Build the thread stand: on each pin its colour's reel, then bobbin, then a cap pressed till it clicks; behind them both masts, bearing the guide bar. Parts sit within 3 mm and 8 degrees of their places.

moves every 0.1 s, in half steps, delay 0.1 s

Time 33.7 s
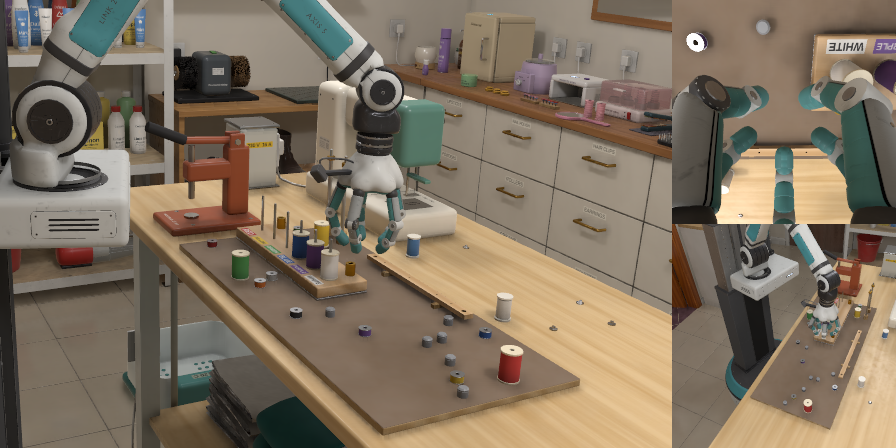C518 R522624601497600499543503590052t500466647i532490647m520528646r480528646l468490647e442500598

R567514413
R567512413
R567512413501500498500
R568514416
R566514414500498497500
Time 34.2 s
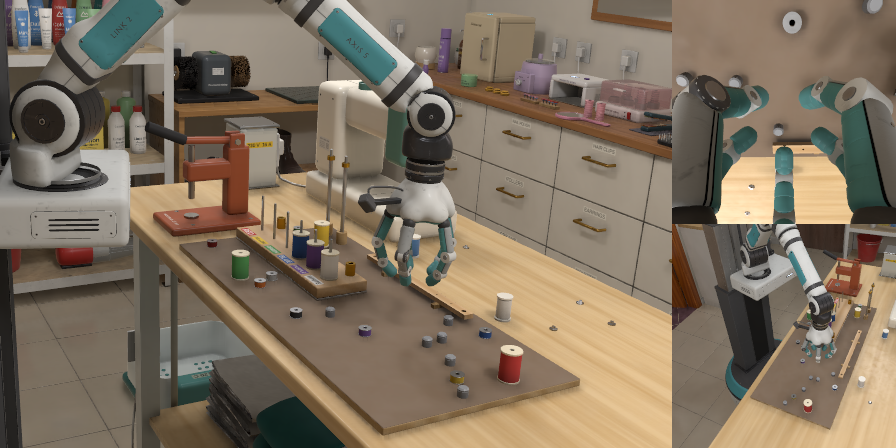C518 R543629575498600500543501590052t500466647i532490647m520528646r480528646l468490647e456512589

R566512414
R568512416500500497500
R568512416
R568512416
R564512418500500497500
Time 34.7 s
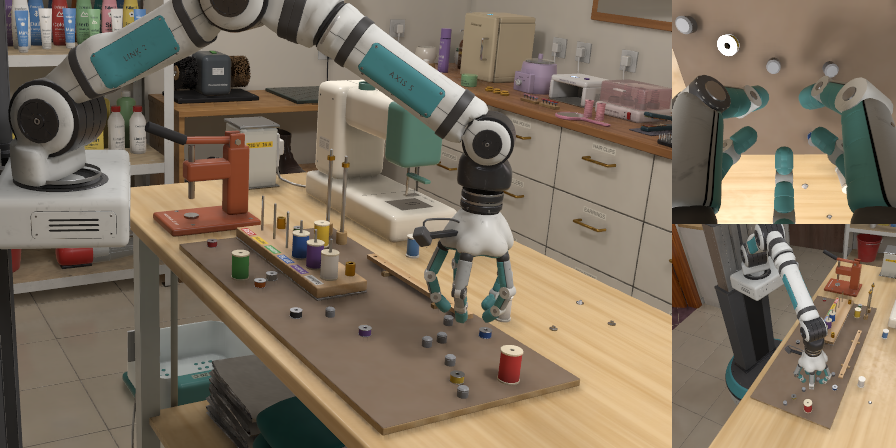C518 R560632554499600500542500591052t500466647i532490647m520528646r480528646l468490647e469530577

R557512425
R541512448
R526514469
R510508488
R500500497500500497500
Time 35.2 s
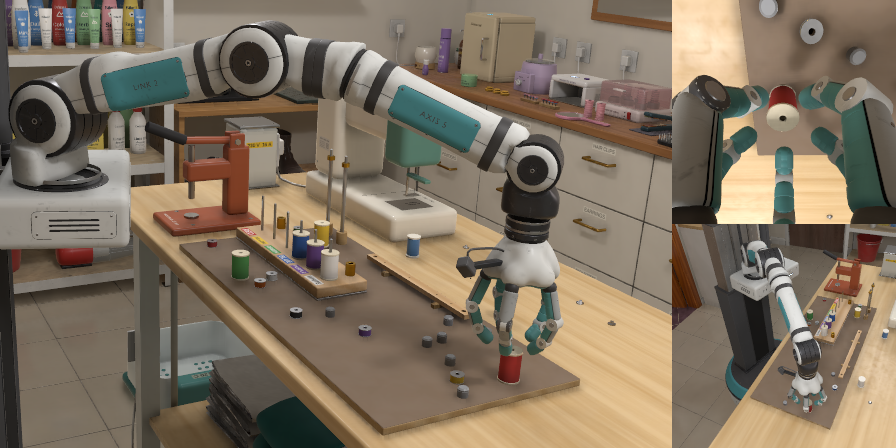C518 R570636541499600500542500591052t500466647i532490647m520528646r480528646l468490647e476548571

R499496502
hold
R499500502t500502500i498500500m500499500r500499500l502501500
R497504503t500506500i495501500m498497500r502496500l505502500
R497512503
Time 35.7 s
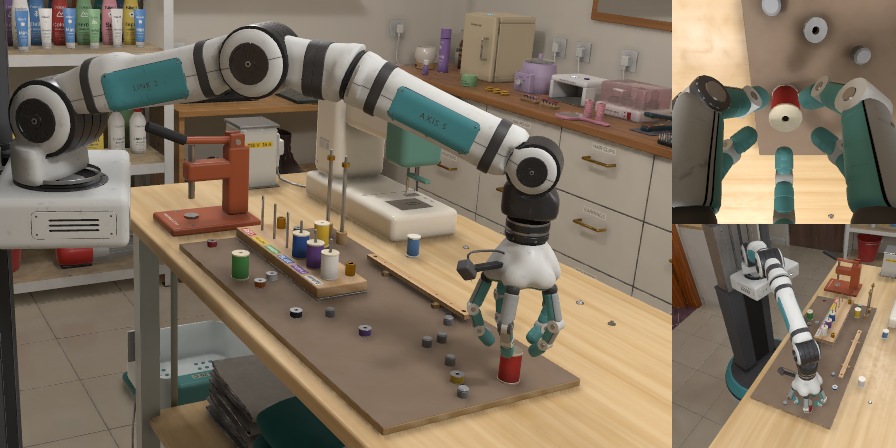C518 R570637542500600500542500591047t500469647i530490647m519526646r481526646l470491647e476547571

R497516503t500506500i495502500m498497500r503497500l505502500
R499518502t500506500i495502500m498497500r503497500l505502500
R497514500t500505500i495502500m498497500r503497500l505501500
R497508500t500506500i495502500m498497500r503496500l505501500
Rt500506500i495502500m498497501r503496500l506501500
